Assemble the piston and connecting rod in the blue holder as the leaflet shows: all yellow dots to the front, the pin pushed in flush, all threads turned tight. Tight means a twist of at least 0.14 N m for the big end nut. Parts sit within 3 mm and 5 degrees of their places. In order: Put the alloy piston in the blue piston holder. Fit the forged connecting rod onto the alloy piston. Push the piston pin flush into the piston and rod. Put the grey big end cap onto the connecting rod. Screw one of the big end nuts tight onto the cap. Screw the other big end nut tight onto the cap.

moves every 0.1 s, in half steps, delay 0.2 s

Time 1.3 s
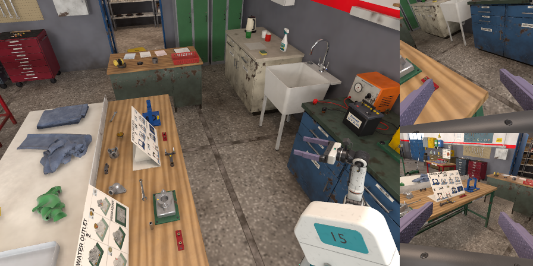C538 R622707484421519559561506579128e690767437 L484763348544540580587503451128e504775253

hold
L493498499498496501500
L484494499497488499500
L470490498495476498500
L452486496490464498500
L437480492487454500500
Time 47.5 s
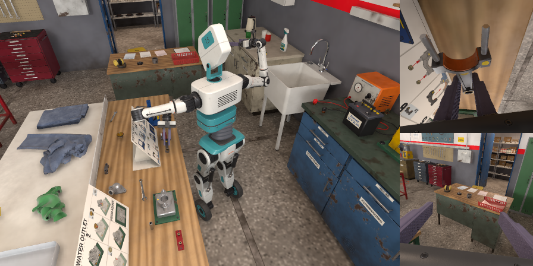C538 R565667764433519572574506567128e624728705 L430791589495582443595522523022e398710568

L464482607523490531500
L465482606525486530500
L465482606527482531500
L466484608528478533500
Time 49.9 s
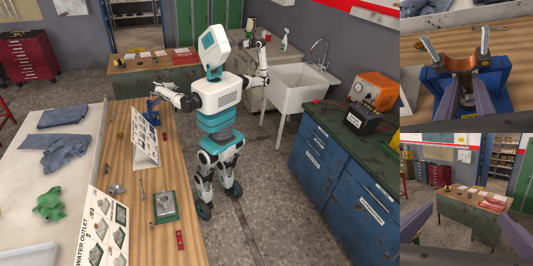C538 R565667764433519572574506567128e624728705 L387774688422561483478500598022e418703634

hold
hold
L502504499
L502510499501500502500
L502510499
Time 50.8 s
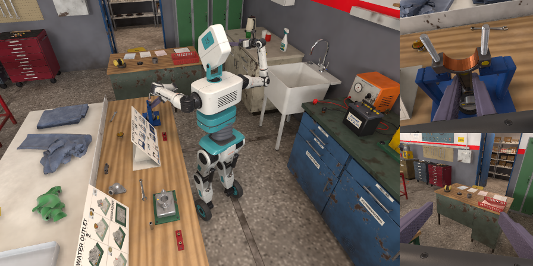C538 R565667764433519572574506567128e624728705 L386777688422560483478499598022e418705634

L500502500500500496500
L495506498502500490500
L492506497504500486500
L495500498
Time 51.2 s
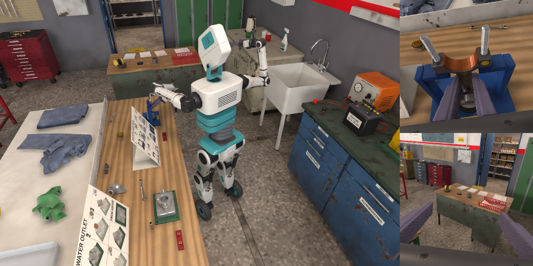C538 R565667764433519572574506567128e624728705 L386778688423562483478500598022e417705634

hold
hold
L500498500
L499498498500500500500
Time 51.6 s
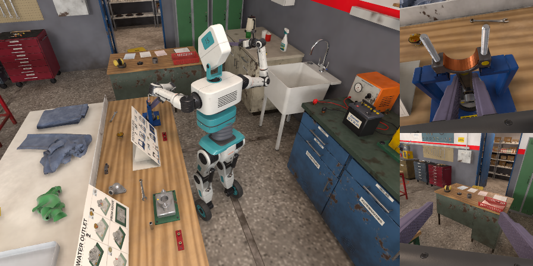C538 R565667764433519572574506567128e624728705 L385779688427566484478499598022e416704632

L496502497502500495500
L493506499503500489500
L493508499503500492500
L497508499
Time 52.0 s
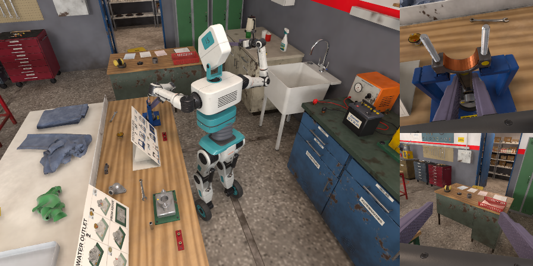C538 R565667764433519572574506567128e624728705 L385779688429569485478499598022e414704630

L503510501
L503512501
L502514499
L500512500
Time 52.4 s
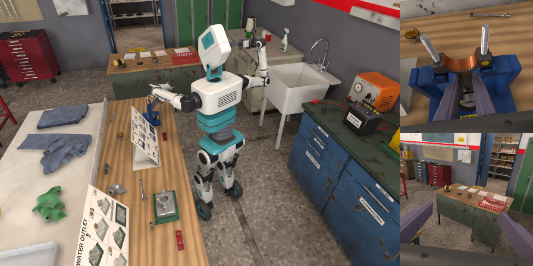C538 R565667764433519572574506567128e624728705 L384782688431571485478499598022e414705630

hold
hold
L500500500
L500500500500500500500
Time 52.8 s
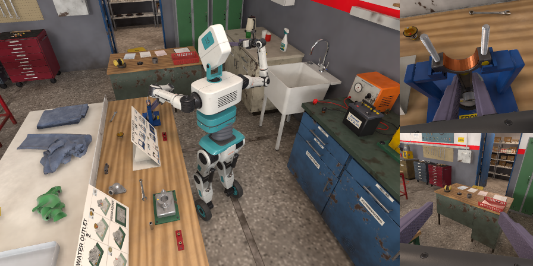C538 R565667764433519572574506567128e624728705 L384784688431570485478499598022e415706631

L500502500500500500510
L500502500500500500508
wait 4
L503500501
L518496504
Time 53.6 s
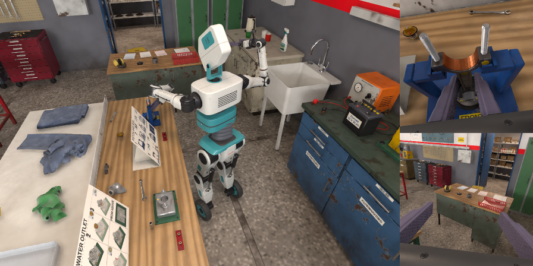C538 R565667764433519572574506567128e624728705 L384784688431571485478499598030e415707631

L536490508
L552484513
L564482514500500500514
L569480516
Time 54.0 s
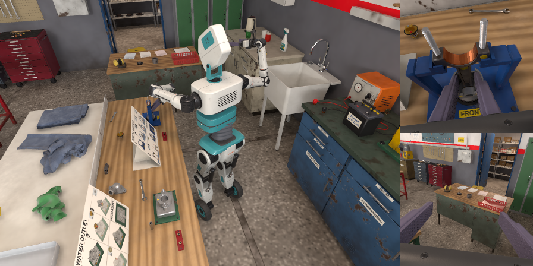C538 R565667764433519572574506567128e624728705 L389783689431570485478499598030e417706633

L575478517e530486532
L580476519
L579476517
L566480515
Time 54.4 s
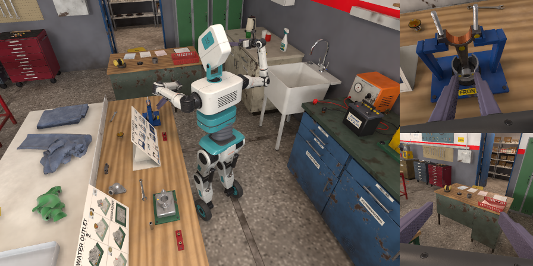C538 R565667764433519572574506567128e624728705 L405778692430570486479499598039e423704639

L546486510e527490522
L523492506e515490510
Le504496503
hold
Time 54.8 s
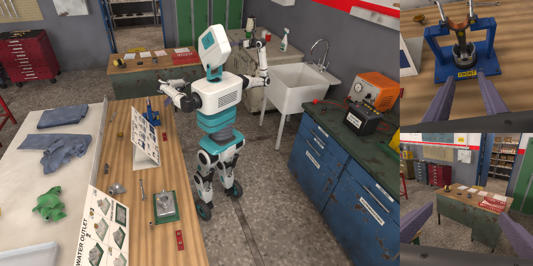C538 R565667764433519572574506567128e624728705 L418774695430570486479499598044e429702644

hold
hold
B497500506
B492500516
